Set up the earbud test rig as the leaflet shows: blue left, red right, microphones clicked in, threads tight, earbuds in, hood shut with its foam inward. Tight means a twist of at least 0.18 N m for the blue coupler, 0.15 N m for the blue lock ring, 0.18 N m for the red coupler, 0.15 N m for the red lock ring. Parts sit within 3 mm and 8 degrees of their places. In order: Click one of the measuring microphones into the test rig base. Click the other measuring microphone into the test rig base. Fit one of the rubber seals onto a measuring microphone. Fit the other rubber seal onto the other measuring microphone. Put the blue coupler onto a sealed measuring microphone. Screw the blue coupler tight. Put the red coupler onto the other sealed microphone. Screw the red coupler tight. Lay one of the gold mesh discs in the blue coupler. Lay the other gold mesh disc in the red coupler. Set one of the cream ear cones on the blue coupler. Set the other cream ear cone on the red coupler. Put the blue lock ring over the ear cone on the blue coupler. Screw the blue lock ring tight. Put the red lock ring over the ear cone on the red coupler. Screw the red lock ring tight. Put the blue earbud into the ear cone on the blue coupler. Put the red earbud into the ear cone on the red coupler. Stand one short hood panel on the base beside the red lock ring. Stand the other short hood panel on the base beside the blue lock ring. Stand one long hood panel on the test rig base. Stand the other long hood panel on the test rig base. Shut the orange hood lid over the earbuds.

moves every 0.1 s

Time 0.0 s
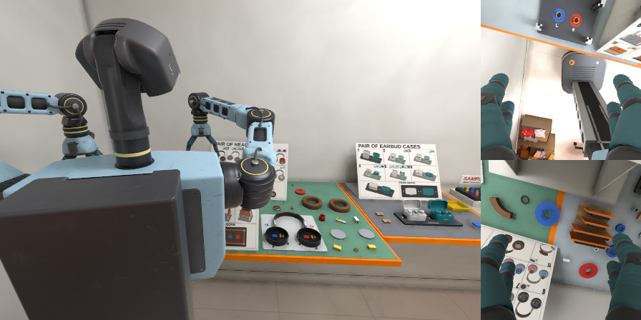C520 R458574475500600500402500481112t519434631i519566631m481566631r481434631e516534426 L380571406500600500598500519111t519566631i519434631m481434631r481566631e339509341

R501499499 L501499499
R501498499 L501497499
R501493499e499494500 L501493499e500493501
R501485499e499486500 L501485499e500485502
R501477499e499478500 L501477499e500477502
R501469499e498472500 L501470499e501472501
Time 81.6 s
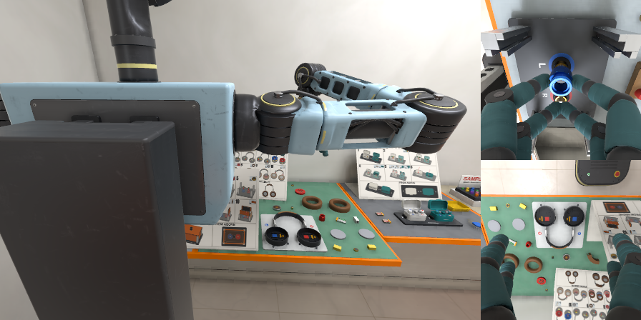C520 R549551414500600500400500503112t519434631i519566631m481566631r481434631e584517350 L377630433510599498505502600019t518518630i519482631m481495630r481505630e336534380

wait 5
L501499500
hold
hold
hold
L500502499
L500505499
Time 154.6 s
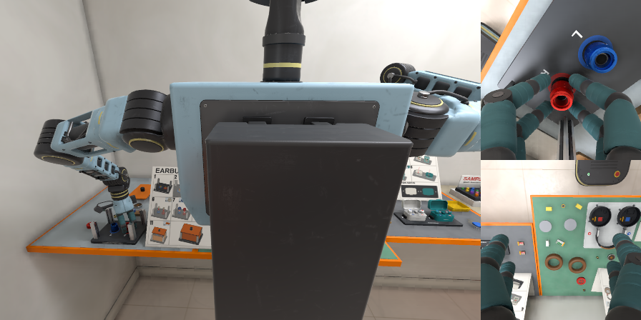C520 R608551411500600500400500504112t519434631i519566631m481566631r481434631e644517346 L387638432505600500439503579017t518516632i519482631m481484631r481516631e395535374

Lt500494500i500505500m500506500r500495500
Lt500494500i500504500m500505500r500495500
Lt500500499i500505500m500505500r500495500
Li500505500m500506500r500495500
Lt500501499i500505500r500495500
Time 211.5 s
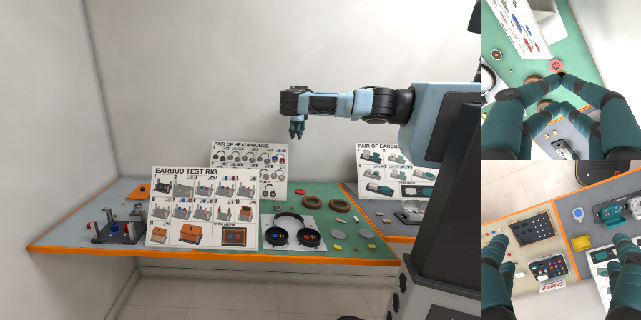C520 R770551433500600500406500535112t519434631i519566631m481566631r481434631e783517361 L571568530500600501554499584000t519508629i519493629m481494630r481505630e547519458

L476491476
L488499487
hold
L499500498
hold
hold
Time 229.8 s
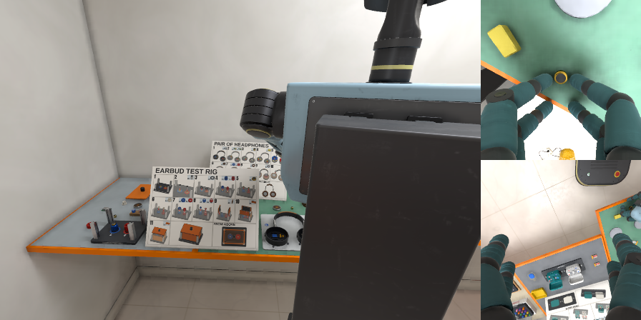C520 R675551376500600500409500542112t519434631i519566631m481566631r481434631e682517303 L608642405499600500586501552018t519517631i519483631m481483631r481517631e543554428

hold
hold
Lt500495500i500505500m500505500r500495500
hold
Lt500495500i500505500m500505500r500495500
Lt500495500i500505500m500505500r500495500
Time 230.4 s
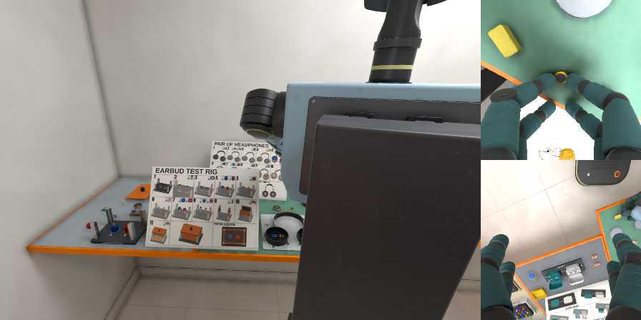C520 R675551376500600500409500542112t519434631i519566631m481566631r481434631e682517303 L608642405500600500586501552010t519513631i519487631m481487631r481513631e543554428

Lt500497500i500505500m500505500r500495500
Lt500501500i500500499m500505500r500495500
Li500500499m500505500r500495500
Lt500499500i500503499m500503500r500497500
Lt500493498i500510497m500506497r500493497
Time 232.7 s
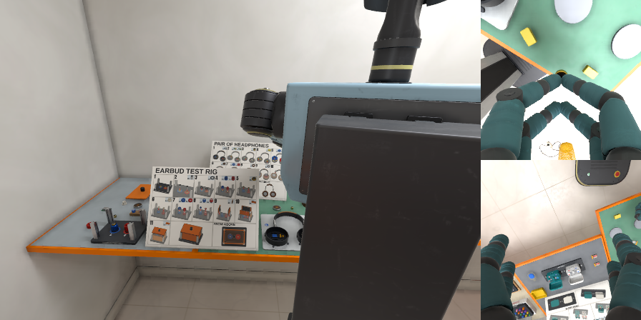C520 R675551376500600500409500542112t519434631i519566631m481566631r481434631e682517303 L608619405500600500586500552000t518508630i519493630m481494630r481505630e541545435

L499453499
L499462499
L499476498
hold
hold
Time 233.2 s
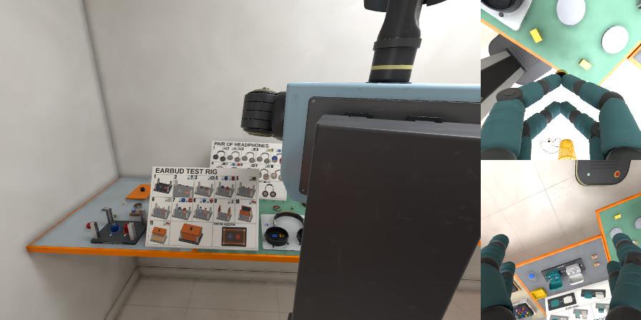C520 R675551376500600500409500542112t519434631i519566631m481566631r481434631e682517303 L608607405500600500586500552000t518508630i519493630m481494630r481505630e540539438

hold
hold
B500501501
B498506506
B493517517
B488530530
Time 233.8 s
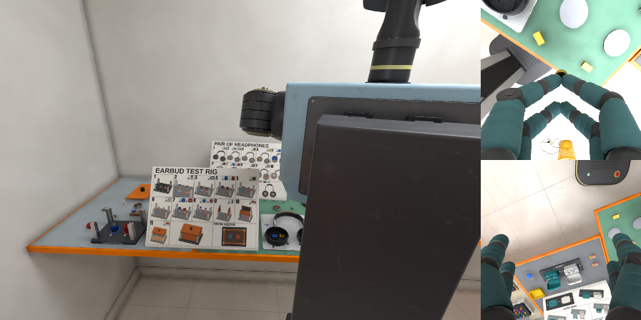C520 R672552379499600500408499540112t519434631i519566631m481566631r481434631e680517306 L605607406499600500585501553000t518508630i519493630m481494630r481505630e535539438

L495499496501500499500 B483542541
B479550550
B475557557
B473560562
B473561562
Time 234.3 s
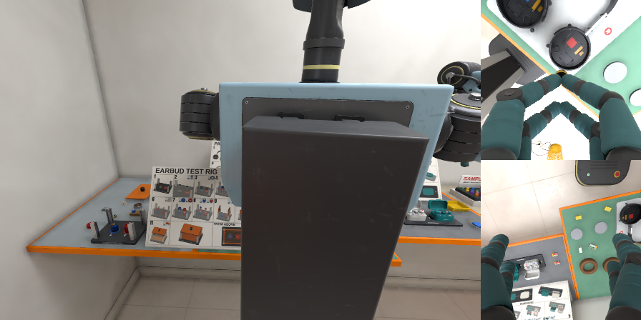C520 R633551398500600500403500523112t519434631i519566631m481566631r481434631e656517328 L562607413500600499574500568000t518508630i519493630m481494630r481505630e489539432

B474559560
B477554555
B480546547
B485536537
B490525525
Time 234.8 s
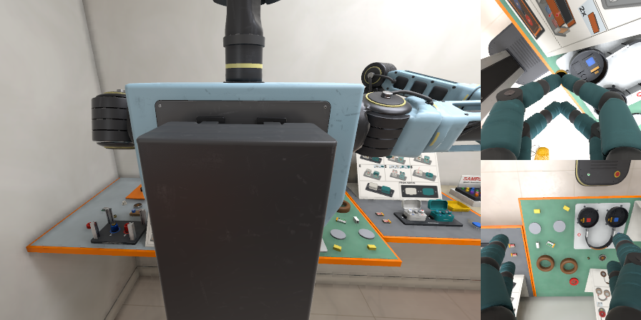C520 R592551410501600500400501505112t519434631i519566631m481566631r481434631e628517345 L520607412501600500560500580000t518508630i519493630m481494630r481505630e446539417

B495512512
hold
L504500501
hold
hold
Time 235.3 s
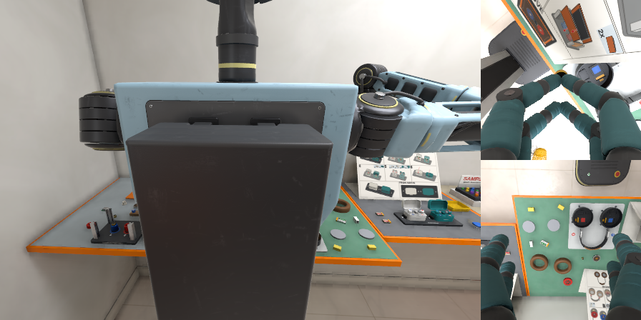C520 R590552411500600500400500503112t519434631i519566631m481566631r481434631e625517347 L517607411500600500558500581000t518508630i519493630m481494630r481505630e441539415

hold
hold
hold
hold
L494496498500496500500
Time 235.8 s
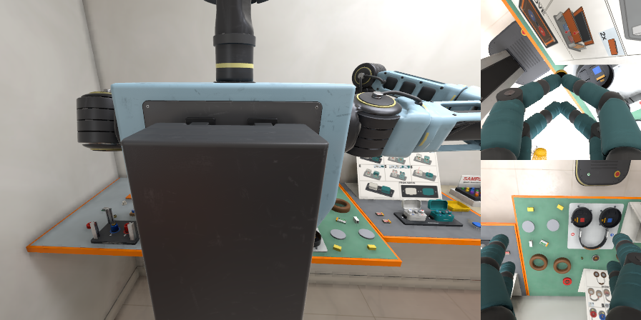C520 R589551411500600500400500503112t519434631i519566631m481566631r481434631e624517347 L516607411500600500558500581000t518508630i519493630m481494630r481505630e441539415

L483492495500491500500
L466488491500481500500
L450486488500472500500
L436485486500463500500
L427484484500458500500
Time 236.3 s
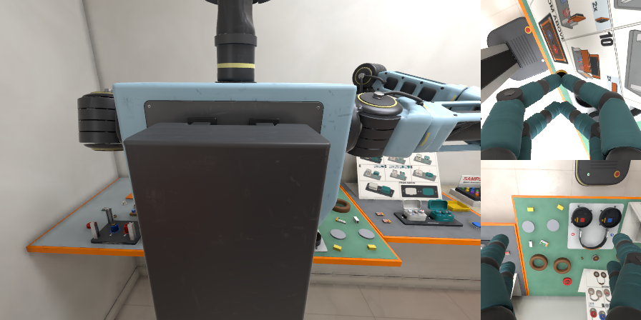C520 R589551411500600500400500503112t519434631i519566631m481566631r481434631e625517347 L503603414501600500535500594000t518508630i519493630m481494630r481505630e427538415

L423483483500455500500
L421482482499454501500
L420482482499453501500
L420482482499453501500
L420483481499453501500
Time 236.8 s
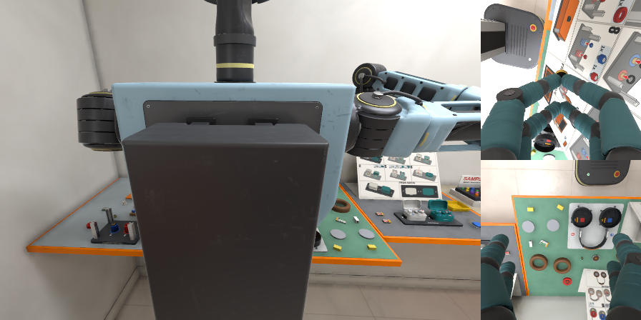C520 R589551411500600500400500503112t519434631i519566631m481566631r481434631e625517347 L473596420501600501474500597000t518508630i519493630m481494630r481505630e398533403

L419483481499453501500
L419483481499452500500
L419482482499452500500
L419482482499452500500
L419482482499453501500
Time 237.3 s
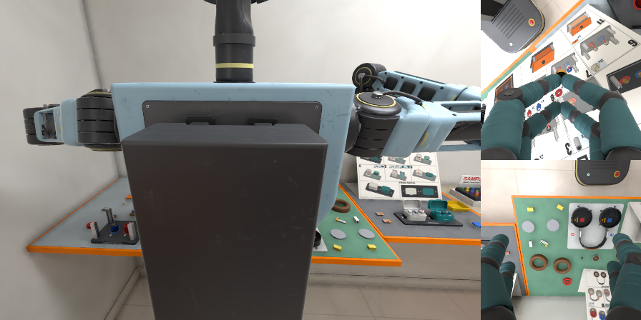C520 R589551411500600500400500503112t519434631i519566631m481566631r481434631e625517347 L441589426501600500422501562000t518508630i519493630m481494630r481505630e378526382

L420482482499453501500
L420482482500453501500
L420482482500453501500
L421483482500453501500
L424485482499452501500
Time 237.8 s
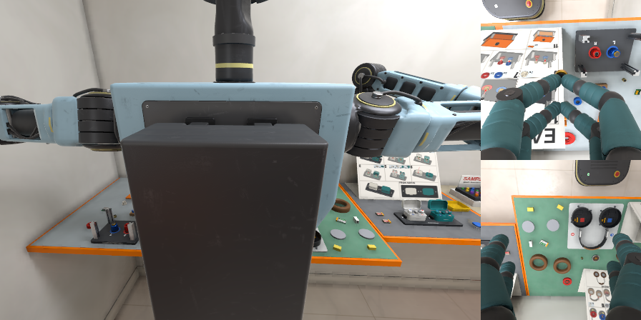C520 R588551411500600500400500503112t519434631i519566631m481566631r481434631e625517347 L410582432501600500400501503000t518508630i519493630m481494630r481505630e371521366

L429490484500453501500
L440504486500462501500
L452521489500473501500
L469539492
L483551496
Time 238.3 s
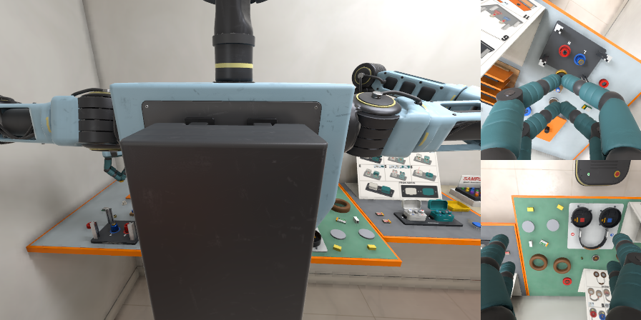C520 R588551411500600500400500503112t519434631i519566631m481566631r481434631e625517347 L387585436501600500410500456000t518508630i519493630m481494630r481505630e370520362

L494558498500498501500
L499560499
L501561499e498511515
L502562499e498511519
L502562499e499514521
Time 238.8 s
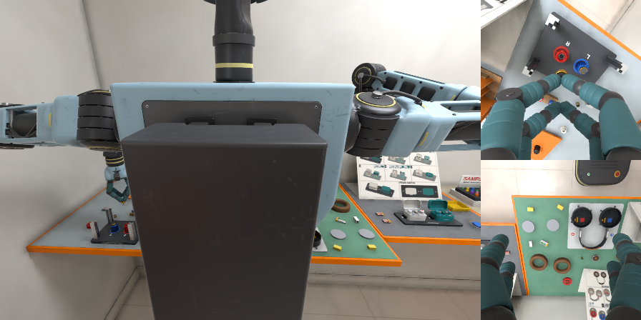C520 R588551411500600500400500503112t519434631i519566631m481566631r481434631e625517347 L385608437500600499411500454000t519508630i519493630m481494630r481505630e372525367

L501559499
L501551499
L502541499
L502526499
hold
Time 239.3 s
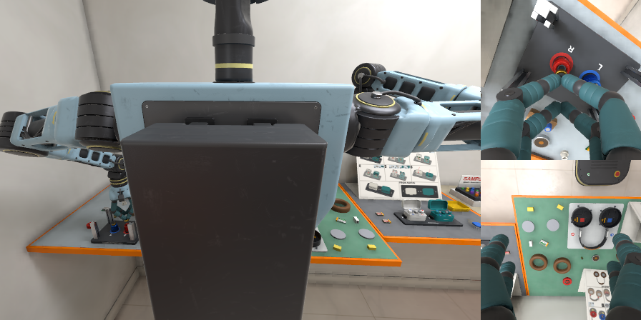C520 R588551411500600500400500503112t519434631i519566631m481566631r481434631e625517347 L385628437500600499411500454000t519508630i519493630m481494630r481505630e374530373

hold
hold
hold
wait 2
L502500500
hold
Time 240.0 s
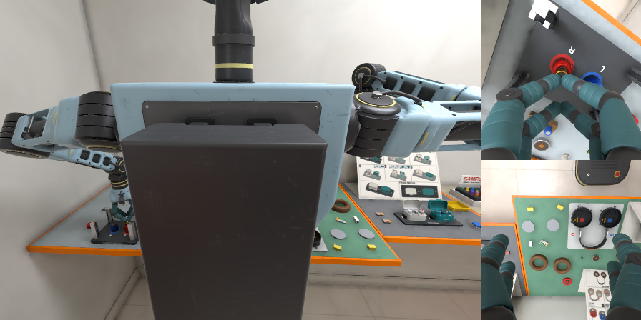C520 R588551411500600500400500503112t519434631i519566631m481566631r481434631e625517347 L385629437500600500411500454000t519508630i519493630m481494630r481505630e375531374

hold
hold
hold
L500501498502500501500
L499503498504500503500
L498505497
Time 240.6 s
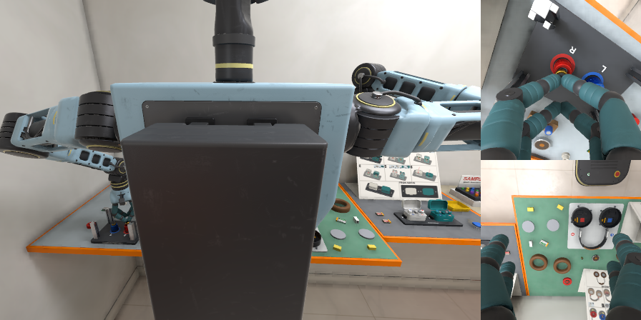C520 R588551411500600500400500503112t519434631i519566631m481566631r481434631e625517347 L385629437499600503411500454000t519508630i519493630m481494630r481505630e374531373

L499505498
hold
L500501499501500500500
hold
hold
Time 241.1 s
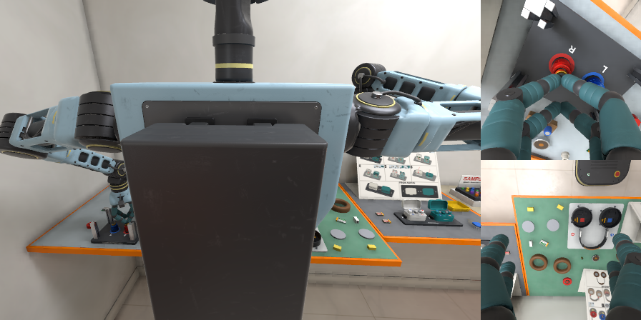C520 R588551411500600500400500503112t519434631i519566631m481566631r481434631e625517347 L384631437499600505411501454000t519508630i519493630m481494630r481505630e374531373

L501499499
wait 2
L501500499500500501500
L501501499500500502500
L501504499
L500504499
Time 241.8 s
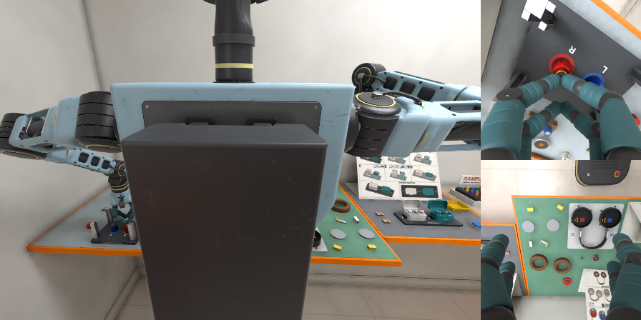C520 R588551411500600500400500503112t519434631i519566631m481566631r481434631e625517347 L385631436498600505411500454000t519508630i519493630m481494630r481505630e374531372

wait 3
L501500500
hold
Lt500490495m500516491r500484491
Lt500495497i500510495m500509495r500491495
Lt500506500i500496499m500495499r500505499
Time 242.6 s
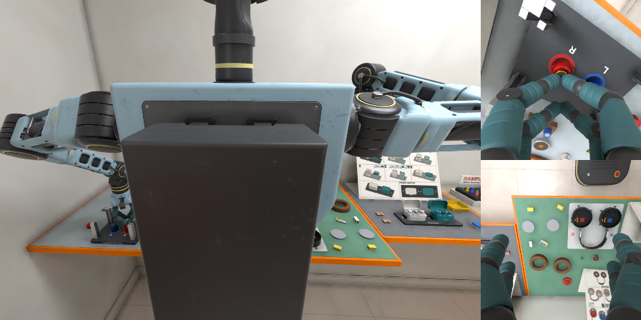C520 R588551411500600500400500503112t519434631i519566631m481566631r481434631e625517347 L385632437497600505411500454000t519508630i519493630m481494630r481505630e375531373

Lt500513501i500486501m500485501r500516501
Lt500514501i500483501m500484501r500516501
Lt500510501i500487501
Lt500504500
Li500498500
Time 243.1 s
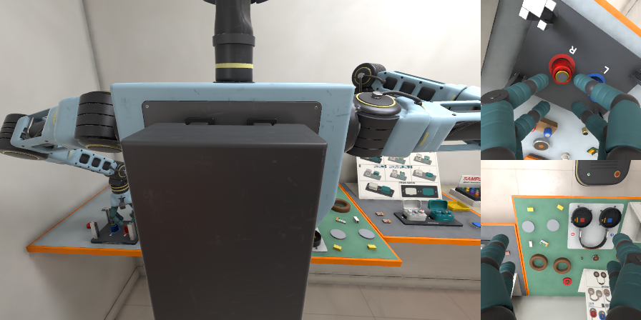C520 R588551411500600500400500503112t519434631i519566631m481566631r481434631e625517347 L385632437497600505411500454028t519522631i519478631m481478631r481521631e375532373

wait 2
L500498499
L500489499
L500478499
L501470499
L501469499
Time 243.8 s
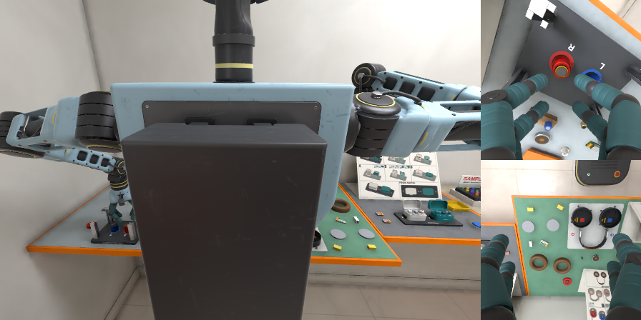C520 R588551411500600500400500503112t519434631i519566631m481566631r481434631e625517347 L385627437497600505411500454028t519522631i519478631m481478631r481522631e373529371

L501477499
hold
hold
hold
hold
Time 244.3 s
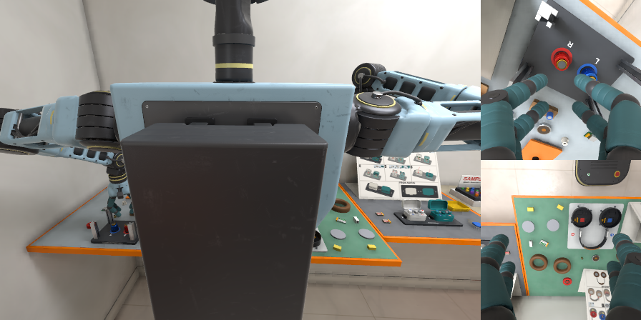C520 R588551411500600500400500503112t519434631i519566631m481566631r481434631e625517347 L385621437497600505411500454028t519522631i519478631m481478631r481522631e372527369

hold
B503502500
B510506500
B522512501
B533519501
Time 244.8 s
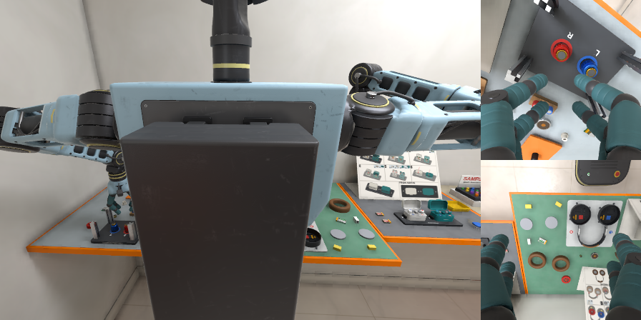C520 R586551415500600501400500502112t519434631i519566631m481566631r481434631e622517351 L382620441497600506411500454028t519522631i519478631m481478631r481522631e370528373

B543525501
B550529501
B554531501
B555532501
B554531501
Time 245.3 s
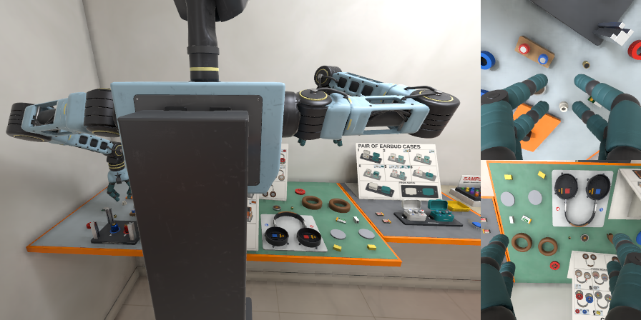C520 R570551445500600500400500502112t519434631i519566631m481566631r481434631e608517377 L366622469497600505411500454028t519522631i519478631m481478631r481522631e356528398

B551529501
B544525501
B535520501
B524514501
B512507500
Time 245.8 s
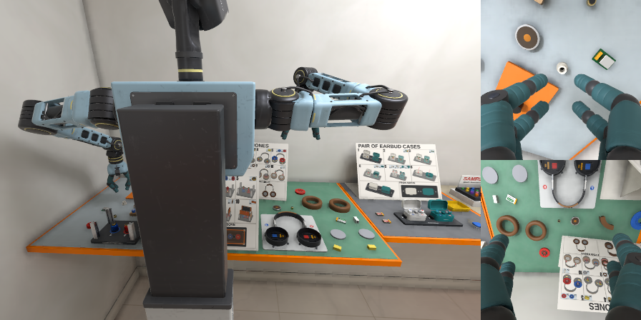C520 R559551464500600499400500502112t519434631i519566631m481566631r481434631e597517398 L355622488498600505411500453028t519522631i519478631m481478631r481522631e344527418

hold
hold
hold
hold
hold
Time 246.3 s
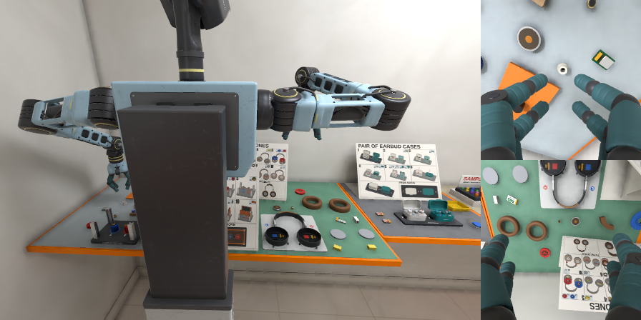C520 R560551463500600500400500502112t519434631i519566631m481566631r481434631e596517399 L356621487497600505411500454028t519522631i519478631m481478631r481522631e344527419

hold
hold
L501498497
hold
hold
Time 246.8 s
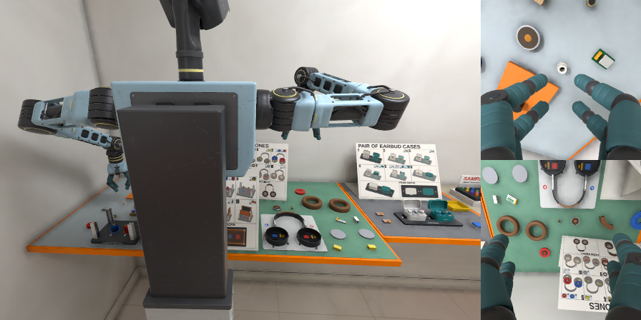C520 R560551463500600500400500502112t519434631i519566631m481566631r481434631e596517399 L356621487497600505411500454028t519522631i519478631m481478631r481522631e344527419

hold
L507499506500503500500
L515498513500506500500
L528497524500510499500
L538497533499514499500
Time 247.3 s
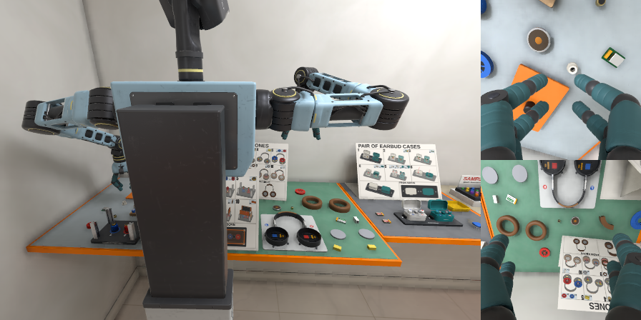C520 R560551463500600500400500502112t519434631i519566631m481566631r481434631e596517399 L362621489498600505409500460028t519522631i519478631m481478631r481522631e345528421

L548496542499518499500
L554496548498521499500
L557495551498522499500
L559495552498523499500
L559495552499523499500e514511555
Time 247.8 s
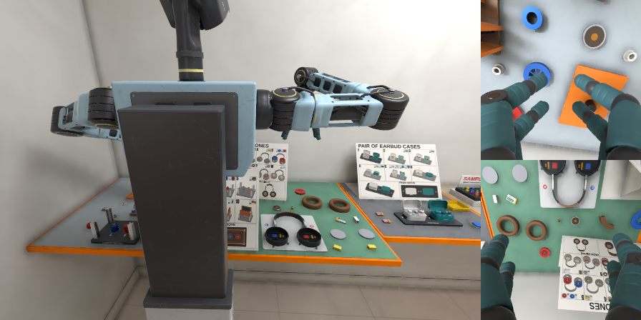C520 R560551463500600500400500502112t519434631i519566631m481566631r481434631e596517399 L389619499499600502401499487028t519522631i519478631m481478631r481522631e352534435

L559496551499523499500e518510556
L554501548499522499500e522510555
L548510542499521499500
L537524532499515499500
L526536521
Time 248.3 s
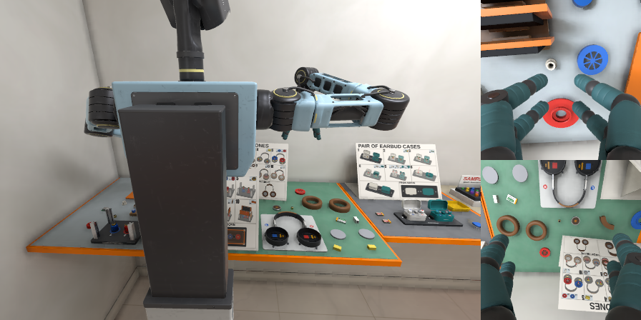C520 R560551463500600500400500502112t519434631i519566631m481566631r481434631e596517399 L413623508500600499401500514028t519522631i519478631m481478631r481522631e368538451

L514539511
L506534504
L501522500
L500512498
hold
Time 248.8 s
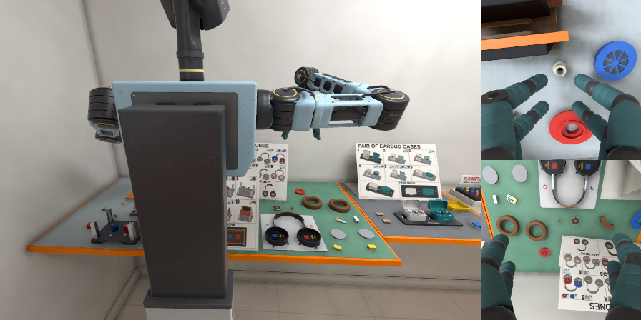C520 R560551463500600500400500502112t519434631i519566631m481566631r481434631e596517399 L417634509500600499401500516028t519522631i519478631m481478631r481522631e375544454

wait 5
L499499498
hold
hold
hold
L500507499
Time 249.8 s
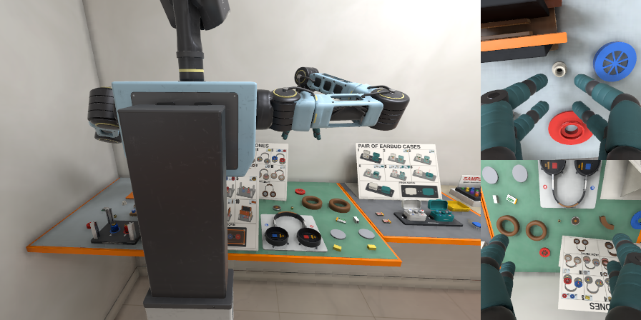C520 R560551463500600500400500502112t519434631i519566631m481566631r481434631e596517399 L416634509500600500401500516028t519522631i519478631m481478631r481522631e375545454

L501515500
L501522500
L501523500
L500516499501500501500
hold
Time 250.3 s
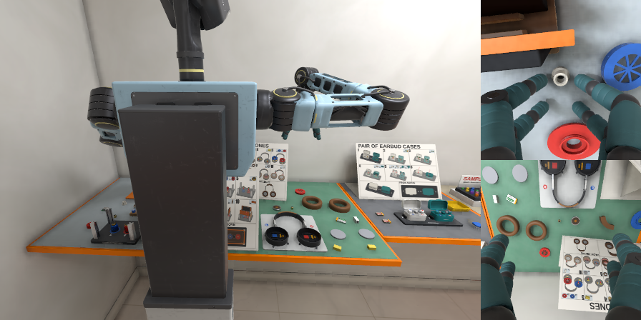C520 R560551463500600500400500502112t519434631i519566631m481566631r481434631e596517399 L417641509500600500401500516028t519522631i519478631m481478631r481522631e379548454

hold
hold
hold
hold
Lt500496500i500504500m500504500r500495500
hold
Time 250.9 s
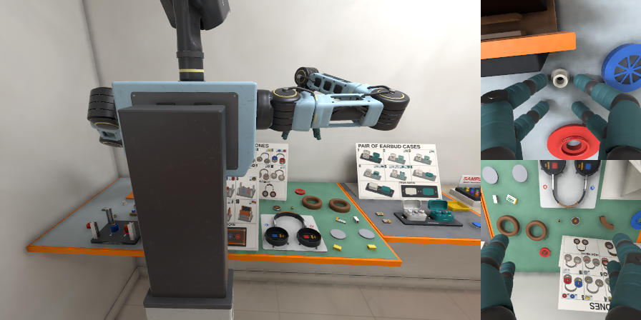C520 R560551463500600500400500502112t519434631i519566631m481566631r481434631e596517399 L417642509500600500401500516025t519520631i519479631m481479631r481520631e379548454

Lt500496500m500504500
L500500499t500496500i500504500m500504500r500495500
Lt500496500i500504500m500504500r500495500
Lt500496500m500504500
Lt500496500i500504500m500504500r500495500
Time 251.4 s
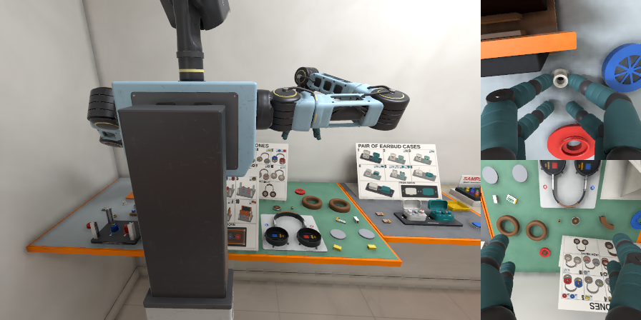C520 R560551463500600500400500502112t519434631i519566631m481566631r481434631e596517399 L417642509500600500401500516014t519515631i519484631m481485631r481514631e379548454

Lt500496500i500504500m500504500r500495500
Lt500501500i500499500m500504500
Lm500504500r500495500
Lm500504500r500495500
Lm500504500r500495500
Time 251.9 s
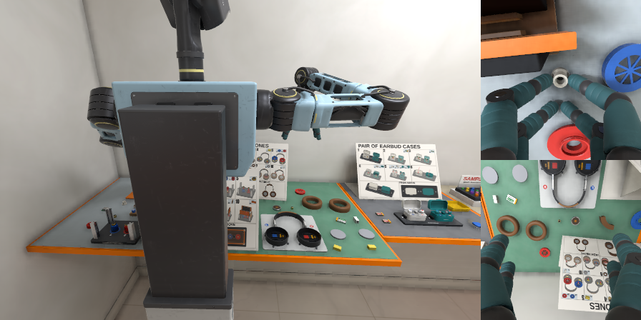C520 R560551463500600500400500502112t519434631i519566631m481566631r481434631e596517399 L417642509500600500401500516015t519515631i519483631m481490631r481507631e379548454

Lm500504500
Lm500504500
Lm500505500
Lt500495499i500507498m500507497r500492497
Lt500496500i500504500m500504499r500498499
Lt500498500i500501500
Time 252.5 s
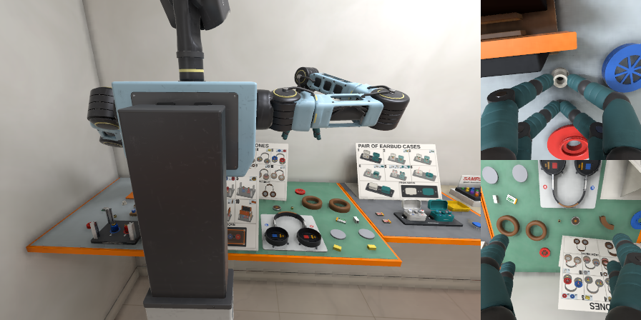C520 R560551463500600500400500502112t519434631i519566631m481566631r481434631e596517399 L417642509500600500401500516012t519513631i519485631m481493631r481506632e379548454

Lt500497498i500506498m500508496r500492496
Lt500492496i500514494m500515492r500484492
Lt500489495i500519492m500520489r500479489
Li500518492r500480489
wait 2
L500497499
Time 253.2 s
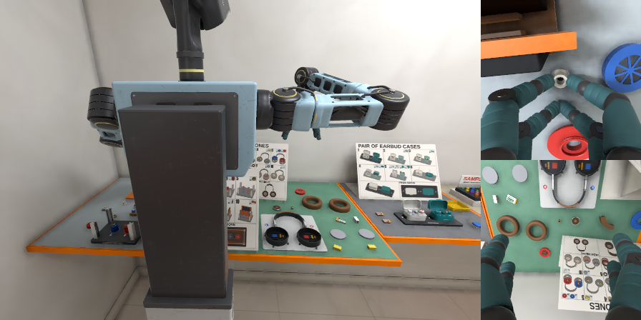C520 R560551463500600500400500502112t519434631i519566631m481566631r481434631e596517399 L417642509500600500401500516010t519513630i519486630m481494631r481505631e379548454

L500494499
L499488499
L499481499
L500466498
L501452495
